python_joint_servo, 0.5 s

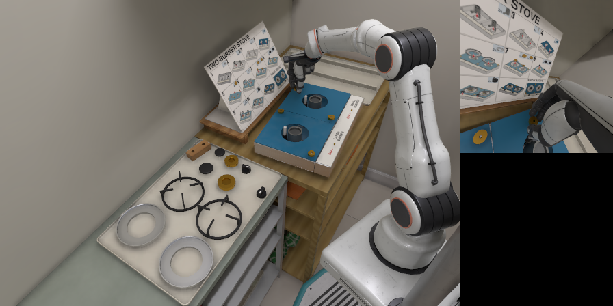R joints 21 30 86 -13 31 0, 743 -256 137, -1 0 -100, 90 -43 -1, 16, tips 20 47 177, 34 85 178, 8 84 178, -15 61 79, -31 60 72. Torso joints 494. Base. Camera -77 595 942, 60 -36 -71, -58 -81 -8
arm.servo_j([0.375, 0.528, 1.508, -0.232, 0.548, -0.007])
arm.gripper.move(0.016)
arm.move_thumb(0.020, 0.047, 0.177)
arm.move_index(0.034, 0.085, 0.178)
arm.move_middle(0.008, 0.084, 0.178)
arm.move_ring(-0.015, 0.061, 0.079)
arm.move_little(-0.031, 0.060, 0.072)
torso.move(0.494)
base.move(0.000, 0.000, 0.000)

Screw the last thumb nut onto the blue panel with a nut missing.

arm.servo_j([0.484, 0.805, 1.078, -0.008, 0.724, -0.471])
arm.gripper.move(0.001)
arm.move_thumb(0.021, 0.061, 0.174)
arm.move_index(0.033, 0.077, 0.177)
arm.move_middle(0.009, 0.080, 0.176)
arm.move_ring(-0.014, 0.061, 0.079)
arm.move_little(-0.031, 0.059, 0.073)
